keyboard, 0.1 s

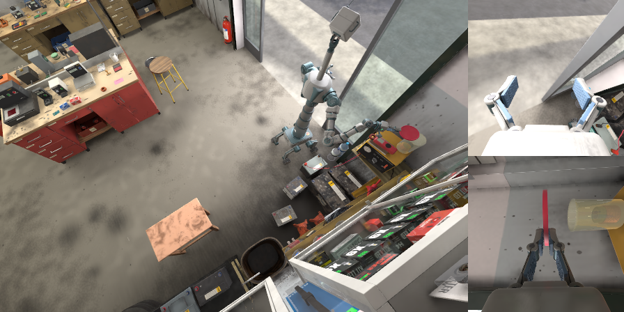R 1151 1453 816, 93 -3 -36, 3 100 -1, 9. L 1003 1871 1813, 87 50 -2, 8 -17 -98, 96. Base. Camera 2791, -8 91 41, 100 9 0

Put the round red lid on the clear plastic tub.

R> d3 f1 x3
